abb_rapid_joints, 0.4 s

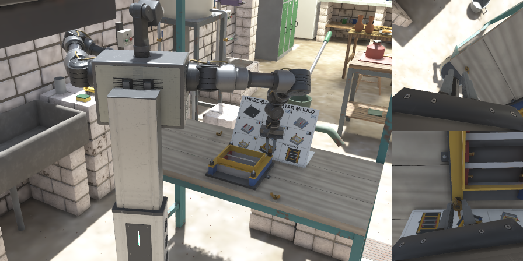R joints 75 81 -109 103 -57 -10 120, 331 -562 955, 0 0 -100, 19 98 0, 21. L joints 99 28 -115 129 -69 -6 26, 398 199 1074, 0 0 -100, 31 -95 0, 20. Torso joints 917. Base. Camera -1524 -359 1933, 90 8 -43, 10 -100 1
T_ROB_R: MoveAbsJ [74.6,81.4,-109.0,103.2,-57.1,-9.6,120.2], vmax, fine, tool0;
T_ROB_R: g_MoveTo 20.5;
T_ROB_L: MoveAbsJ [99.4,28.3,-114.8,129.1,-69.0,-6.1,25.9], vmax, fine, tool0;
T_ROB_L: g_MoveTo 19.7;
Set_torso [916.7];
Set_base [0.0,0.0,0.0];

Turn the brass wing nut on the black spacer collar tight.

T_ROB_R: MoveAbsJ [74.5,81.3,-109.0,103.2,-57.0,-9.7,120.5], vmax, fine, tool0;
T_ROB_R: g_MoveTo 45.5;
T_ROB_L: MoveAbsJ [99.4,28.4,-114.8,129.2,-69.0,-6.1,26.0], vmax, fine, tool0;
Set_base [-0.1,0.0,0.0];
